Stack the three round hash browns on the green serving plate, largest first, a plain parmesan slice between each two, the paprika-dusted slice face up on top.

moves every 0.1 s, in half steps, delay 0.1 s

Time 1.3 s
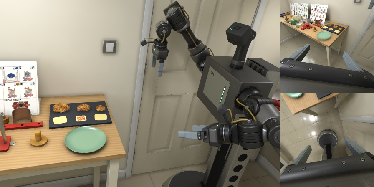C528 R532616531500600500476500597110e550549592 L558627422422542548560526576110e657636377

R498500507
hold
hold
hold
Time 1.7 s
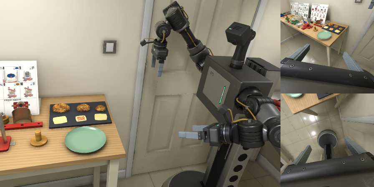C528 R531616532500600500476500597110e549549592 L558627423422542547560526576110e659636377

R500498497
R495486494498500507500
R489460480494498518500
R484424461490494532500e559454483
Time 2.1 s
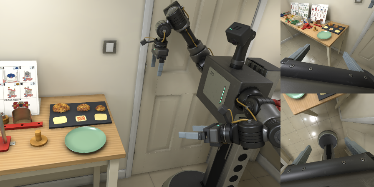C528 R531614531497600499476500597110e550549592 L557627423422542547560526576110e659636377

R484388443487492544500e588436475
R490364434486492555500e607432469
R498350432484492560500e615436470
R506354438484490557500e613448474
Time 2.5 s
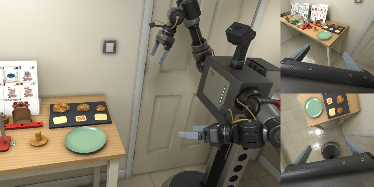C528 R528592520467594490471500596110e565538587 L558627422422542547560526576110e659636377

R512374451488492549500e597462480
R512410467492494535500e568476485
R506452482495498519500
hold
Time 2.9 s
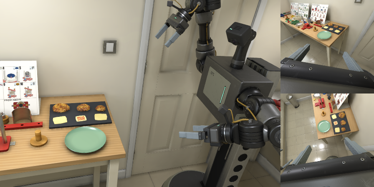C528 R530569511441579482467497594110e586529582 L558626422422542547560526576110e659636377

hold
hold
R501500502
hold
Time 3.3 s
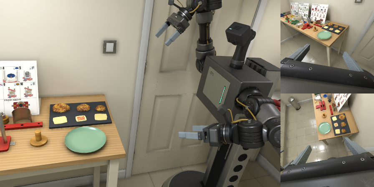C528 R530569511441579482467497594110e586529582 L557627423422542547560526576110e659636377

hold
B503500499
B511500496
B523500491
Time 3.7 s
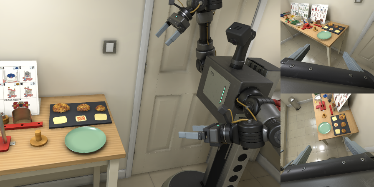C528 R529568511441578482467497595110e584529582 L556626423422542548560526575110e656636376

B536500485
B547499480
B555499477
R494502502 L494502502 B561499475
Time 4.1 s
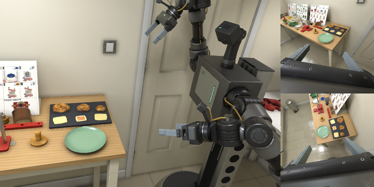C528 R513569512440578484472497596110e574529582 L536627423425542551564526573110e639636373

B567498474
B568498472
B568498473
B564498474
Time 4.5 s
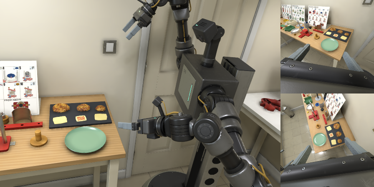C528 R481569518439579490480497598110e546529582 L496627427430542557570526567110e591636368

B559498476
B551499480
B543499485
R507496499 L507496499 B531500488
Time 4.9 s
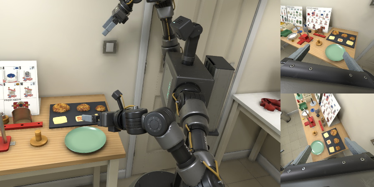C528 R460569524439579493486498599110e531529583 L470627432433542561573526563110e565636368

L504498499 B518500493
hold
hold
hold
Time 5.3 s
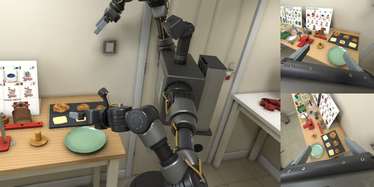C528 R453569525439579494487497599110e523529584 L462627433434542562575525562110e552636368

hold
hold
hold
hold
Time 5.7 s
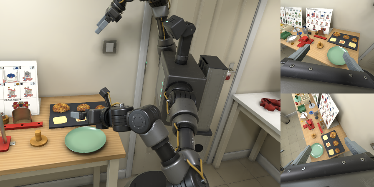C528 R454569525438579494487497599110e524529584 L462627434434542562575526562110e552636368

hold
L496498498507498496500
L486498496518498493500
L478500495527496488500
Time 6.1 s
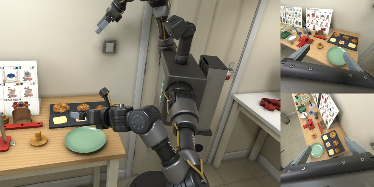C528 R454568526438578494487497599110e524529584 L462626433434540564575521563110e552636368

L474500493533496486500
L471498496536496484500
L467498501537498482500
L462498508536498481500
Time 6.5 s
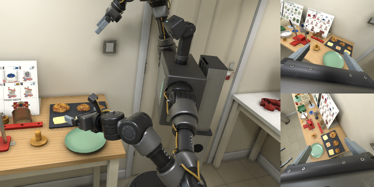C528 R454568525438578494487497599110e524529584 L456626433437531571574497567110e551639368

L462502513536500481500
L462502520536502481500
L463504528536504481500
L461504534535504479500
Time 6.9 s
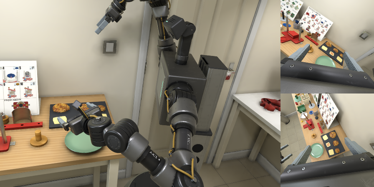C528 R454569525438578494487497599110e524529584 L449627436441523577573474563110e548638368

L459508541535506479500
L457510551533508478500
L457514561532512476500
L457514574529514476500
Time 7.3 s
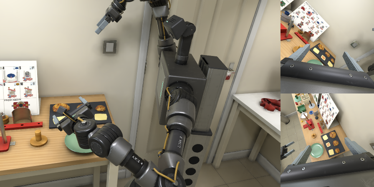C528 R454568525438578494487497599110e524529584 L441628444448513584570449551110e537645372

L460516584527516476500
L462518596524518475500
L464520602523518474500
L468518609518520475500
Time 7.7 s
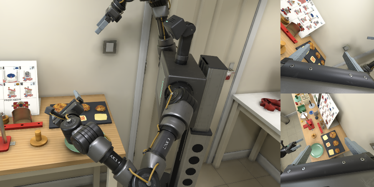C528 R454568525438578494487497599110e524529584 L433632464461504592563428529110e515657385

L473516612514520476500
L480512615509522477500
L487512617507522476500
L493512617502522480500
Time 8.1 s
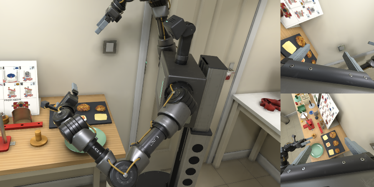C528 R454569525438579494487497599110e524529584 L429635484474501597554417516110e503661395

L497514616499520483500e431504577
L501514615496520483500
L505516617492520484500
L510518616487522485500
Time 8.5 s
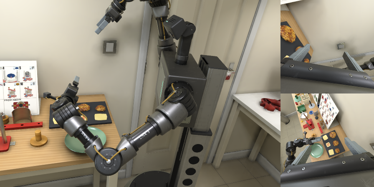C528 R454569525438579494487497599110e524529584 L428638510491506599544411509110e485660415

L516520614483520486500
L520524613477520488500
L523528610471518490500
L523532600465518492500
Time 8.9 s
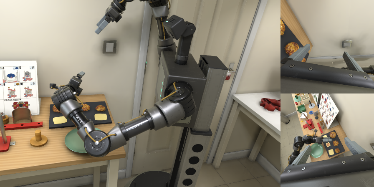C528 R454569525438579494487497599110e524529584 L432642530505518598538409515110e477656426

L520536587462514495500
L515538568460510499500
L510538554460508502500
L504530536458506506500e475420554
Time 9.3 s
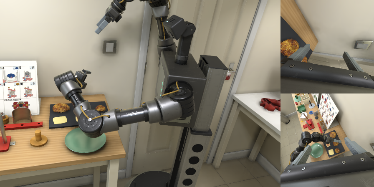C528 R454569526438579494487497599110e524529584 L435651548515544588538415536110e466640445

L496524524458502509500e480414548
L490516510460498512500e484408534
L484512503462496513500e491402530
L477510491463496515500e496404529
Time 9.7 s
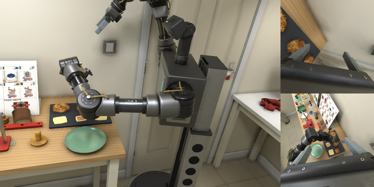C528 R454569526438579494487497599110e524529584 L434654551512565575543429555110e463627451

L470508483461494516500e499414537
L467512478463492518500e504420536
L461514475464492519500e506428536
L456526469467490522500
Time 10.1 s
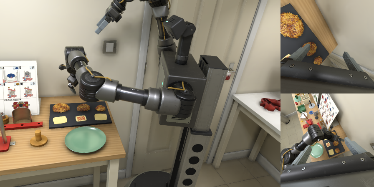C528 R454568526438579494487497599110e523529584 L427657547499584554548453574110e463606460

L451536462468490524500e506464529
L447546458468488524500e506470526
L445552455469488525500
L445560455470488527500
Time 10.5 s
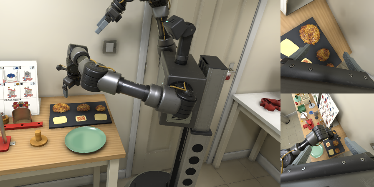C528 R454569525438579494487497599110e524529584 L418664540484592537547475584110e464601464

L446566456472488526500
L456556466478490521500
L467542475484492515500
L484520487
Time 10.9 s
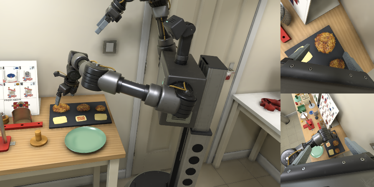C528 R454569526438579494487497599110e524529584 L408676532466592518543498590110e463604469

L496508495
hold
hold
hold
L490522510501500504500
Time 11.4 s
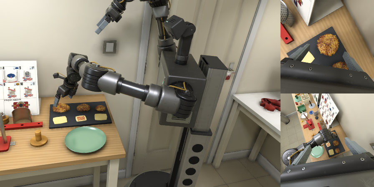C528 R454569525438579494487497599110e524529584 L407677531465592517542500591110e463604469

L481544518504500507500
L484558515
L491550505
L498534501
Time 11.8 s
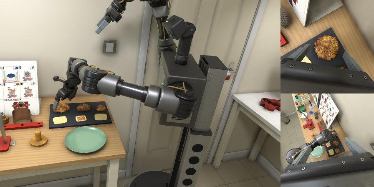C528 R454569526438579494487497599110e524529584 L405684534462591518542500591110e463610471

L500514500
hold
hold
L500500500498500501471
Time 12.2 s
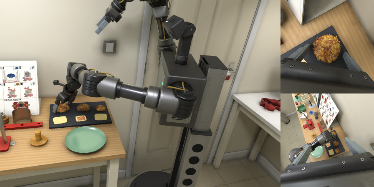C528 R454568525438579494487497599110e524529584 L404689534462591518542500591110e463613471

hold
hold
hold
hold
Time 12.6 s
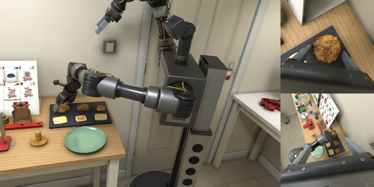C528 R454569526438579494487497599110e524529584 L404689534461591518542501591092e463613471

L500500500500500500497
hold
hold
hold
L497504503499500496500
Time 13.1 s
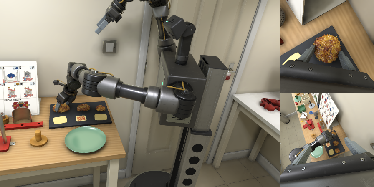C528 R454569526438579494487497599110e524529584 L404689534461591518542501591078e463613471

L491508505497500490500
L488512507495500488503
L488510507494500489500
L491510505495500491500
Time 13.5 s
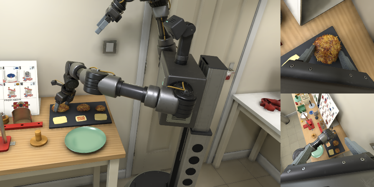C528 R454568525438579494487497599110e524529584 L403690535467593516542500591081e463613477

L494508502498500494497
hold
hold
hold
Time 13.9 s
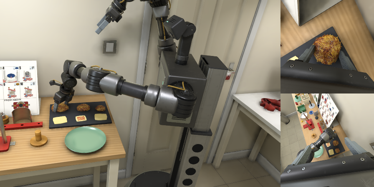C528 R455568525438578494487497599110e524529584 L402691535470594514542500591079e465614483

L498504501500500500490
L498504501500500500490
L498504501500500500490
L498504501500500500490
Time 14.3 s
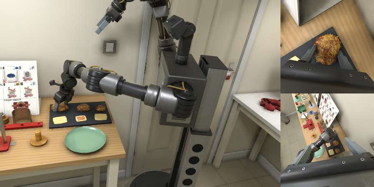C528 R454568525438578494487497599110e524529584 L402691535470594514542500591063e465614483

L500504500500500500493
hold
hold
hold
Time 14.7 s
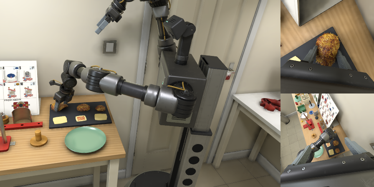C528 R454568525438579494487497599110e524529584 L402691535470594514542500591058e465614483

hold
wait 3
L500500500500500500503
hold
hold
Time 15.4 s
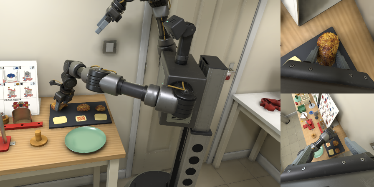C528 R454568526438578494487497599110e524529584 L402691535470594514542500591053e465614483

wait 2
L499502498500500500497
L499504498500500500496
L499504498500500500508
hold
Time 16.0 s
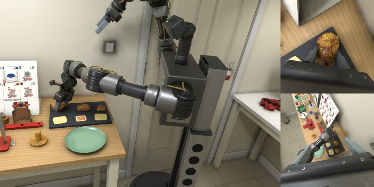C528 R454568526438578494487497599110e524529584 L402691535470594514542500591053e465614483

hold
hold
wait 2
L499482498
L501460492
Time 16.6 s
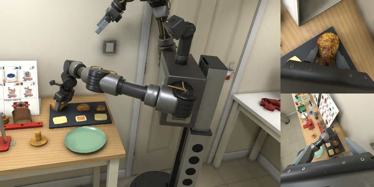C528 R454568526438578494487497599110e524529584 L402691535470594514542500591054e465614483

L507446468501500502500
L521454437501500502500
L529472412503500503500
L533490401
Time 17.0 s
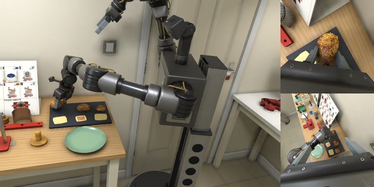C528 R454568526438578494487498599110e524529584 L404682527469594514542500591054e463608474

L533502398
L531504399500500500500
L533504398501500502500
L533504398
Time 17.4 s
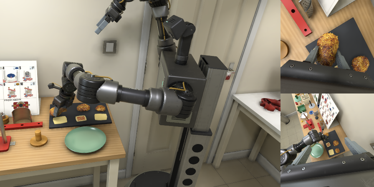C528 R454569525438579494487498599110e524529584 L410682507468594515542500591054e463607449

L533504395501500502500
L534504397
L534504397
L534504400500500500500e546498405
